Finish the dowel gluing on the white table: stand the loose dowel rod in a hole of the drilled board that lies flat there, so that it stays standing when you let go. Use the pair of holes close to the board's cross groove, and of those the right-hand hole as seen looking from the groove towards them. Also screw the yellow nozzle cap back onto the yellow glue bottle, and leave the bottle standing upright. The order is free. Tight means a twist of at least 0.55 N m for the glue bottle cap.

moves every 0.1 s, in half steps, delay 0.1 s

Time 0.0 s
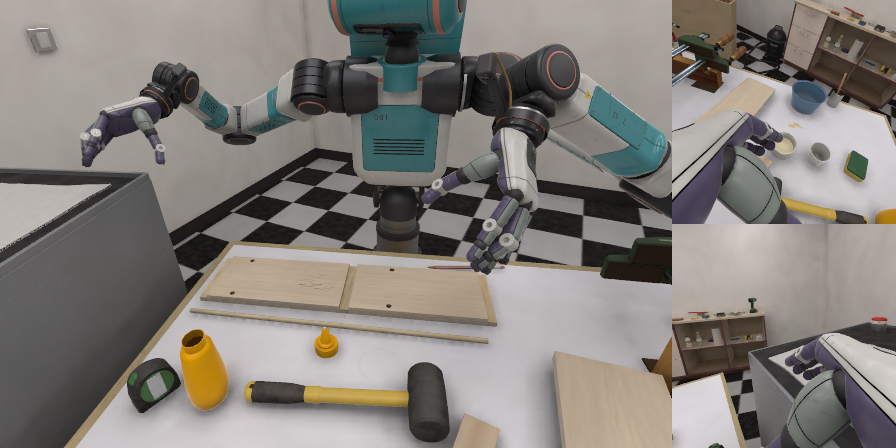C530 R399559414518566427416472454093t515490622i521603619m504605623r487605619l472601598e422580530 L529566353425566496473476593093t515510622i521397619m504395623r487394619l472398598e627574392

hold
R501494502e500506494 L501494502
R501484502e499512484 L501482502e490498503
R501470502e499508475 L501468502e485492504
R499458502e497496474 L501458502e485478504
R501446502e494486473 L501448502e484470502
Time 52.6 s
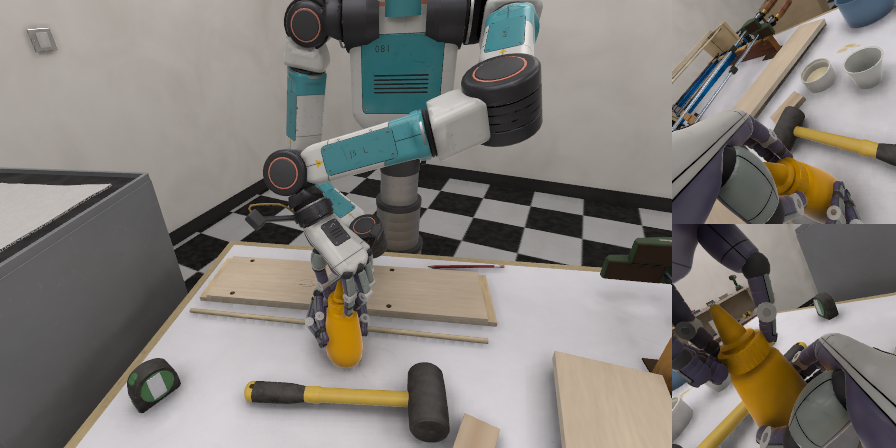C530 R493629370520542412403500477053t515513623i520580623m504582623r488583619l472578607e470598489 L493609369500600500430500571034t515478622i521429623m504428623r487434620l472433608e552537385

L500500500500582500500
L500500500500600500500e563458474
L500500500500606500500
L501500502500606500500
L501500504501606502500e585478486
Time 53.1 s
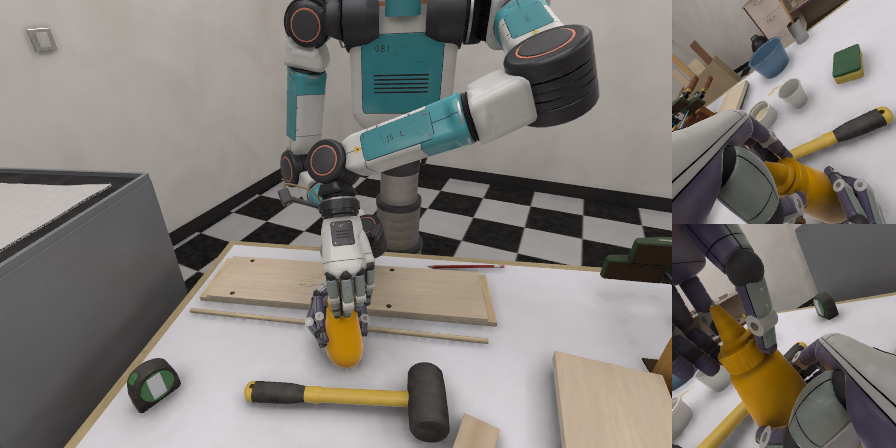C530 R493629370520542412403500477053t516513623i520580623m504582623r488583619l472578607e470598488 L492609370501600500510500600034t516478622i521429623m504428623r487434620l472433608e569528379

L501500502501606502500
Rt500542484i500482498m501483497r500493500 L502500501500606500500e565462494
L502502501500606500500e538444495
L501502504501602502500
L502500501501578502500e483430499
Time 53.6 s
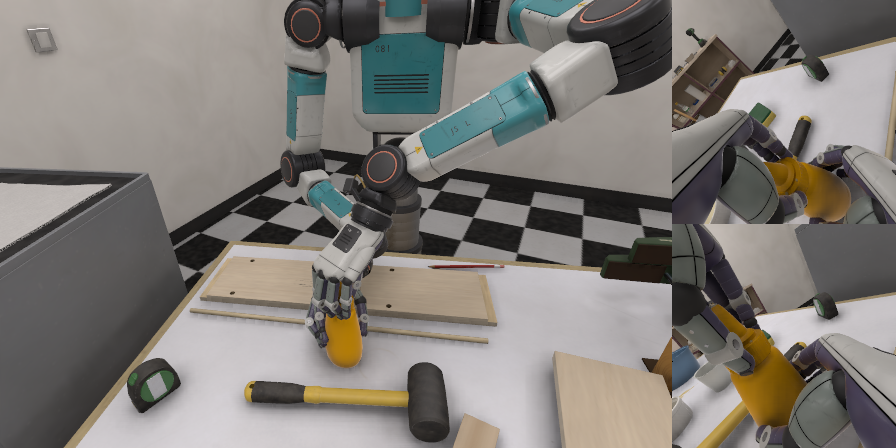C530 R493629370520542412403500478053t516513623i521580623m504582623r487584620l472578607e470598489 L492610371501600500588500548034t516478622i522429623m504428623r487434620l472433608e582516378

L502500499501554502500
L502500499500542500500
L502500499500538500500
L499500496501538502500
L499498498501534502500e453470509
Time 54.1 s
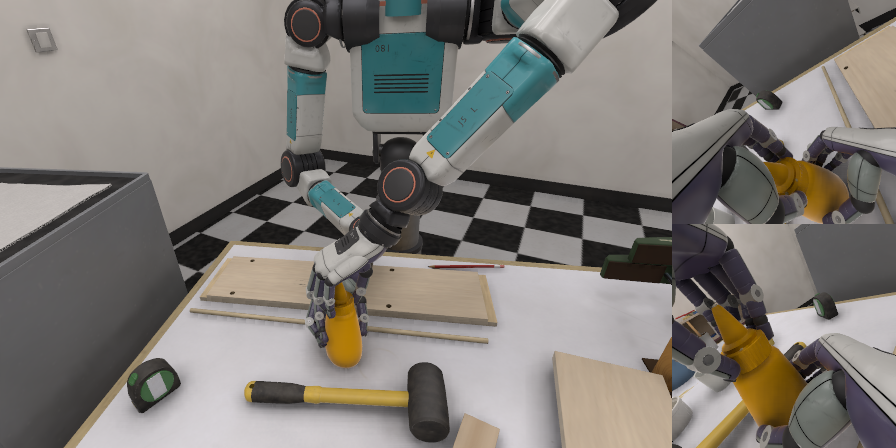C530 R493629370520542412403500478053t516513623i521581623m504582623r487584620l472578607e470598489 L493610370499600500600501507034t516478622i522429623m504428623r487434620l472433608e569500379

L500498500500526500500e482494503
R501500502 L502500501501522498500e492504500
L500500500501522498500
L500500500499522498500t502462483m500515494
L500500500498520501500e499510498
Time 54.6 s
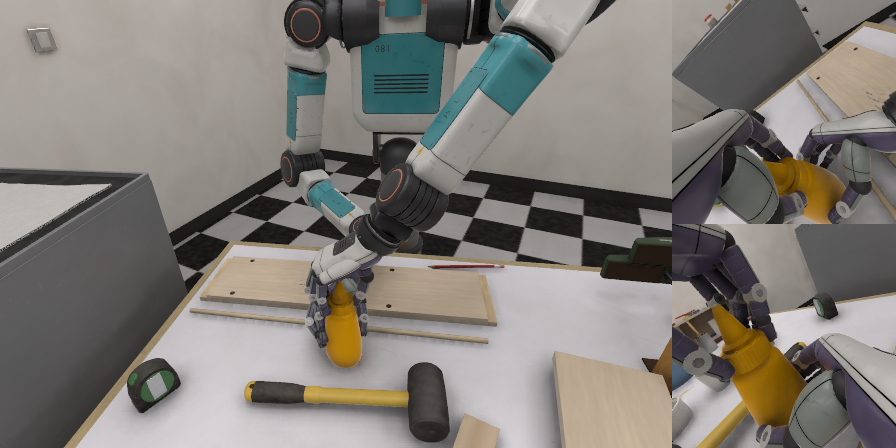C530 R493629370520542412403500478053t516513623i521581623m504582623r487584620l472578607e470598489 L493610371500600500599500484034t516478622i522429623m504428623r487434620l472433608e565500380

L502500499500520500500
L502500499500520500500e501512498
Rt499541484i499481498m501482496 L500500500500522500500
L502500499500522500500e503514497
L498500501500542500500e501532498
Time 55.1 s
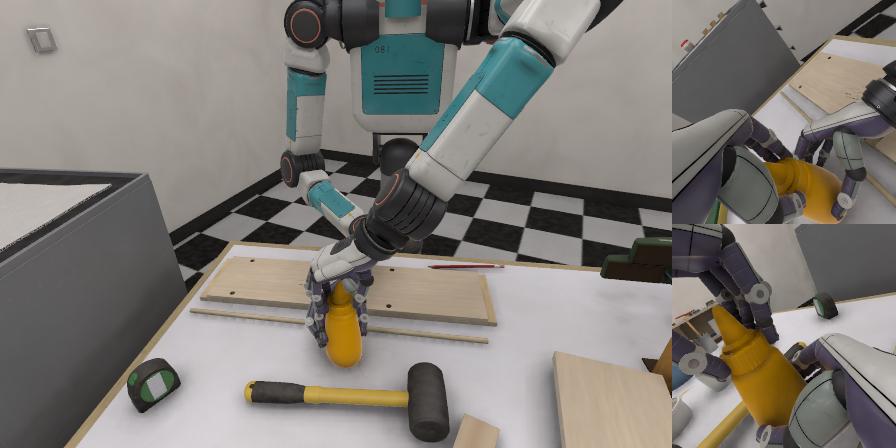C530 R493629370520542412403500478053t516513623i521581623m504582623r487584620l472578607e470599489 L493610371500600500594500465034t515477622i521429623m504428623r487434620l472433608e566503379

L498498501500576500500e496564495
L499500498500598500500e484584501
L502500499500604500500e465592508
L501500498500604500500e443590518
L501500498500604500500e425576530
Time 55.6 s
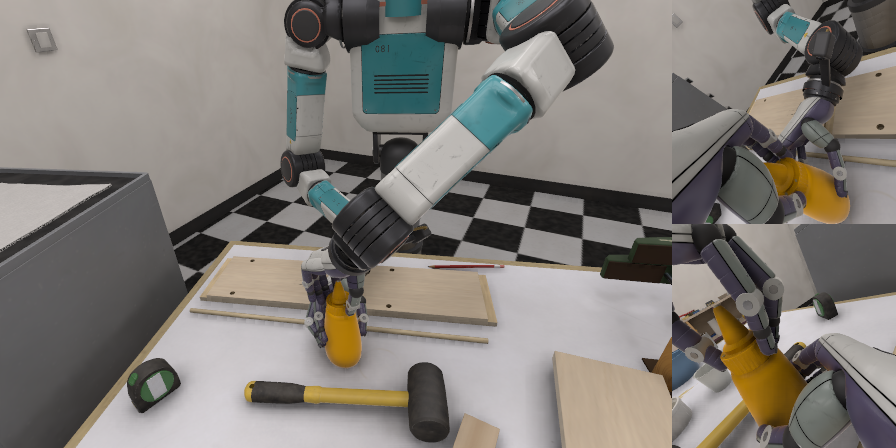C530 R492629370520542412403500478053t516514623i521581623m504583623r487584620l472578607e470598489 L493610370500600500535500406034t515477622i521429623m504428623r487434620l472433608e559524381

L501500498500606500500e415564539
L500500500499606498500e413554546
L500500500499578498500
L501500502499536498500t495464485i499526493m502515495
Lt491465485m503515495
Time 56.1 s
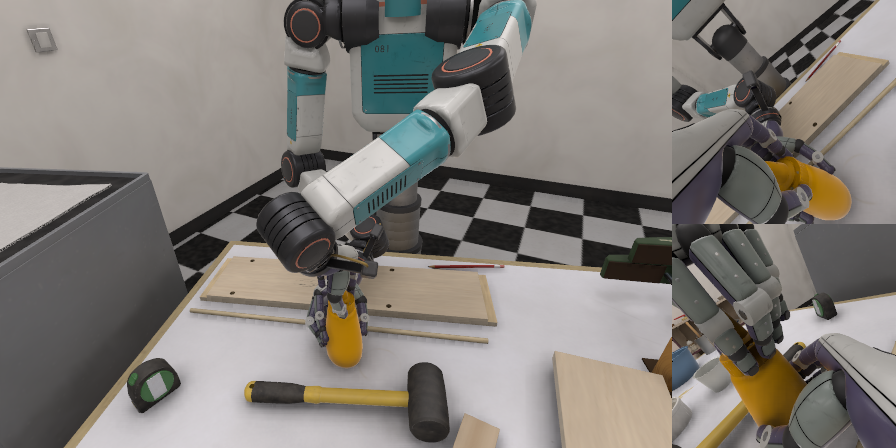C530 R493629371520542411402500478053t516513623i521580623m504582623r487583620l472578607e471598489 L494610370500600500464500407032t524475621i521428623m502429622r487434620l472433608e542534389

hold
L498500501500504500500t489465484i500527492
L498500501500512500500e496508507
Rt497541484r501493500 L500500500500524500500t488465484
L501500502500524500500
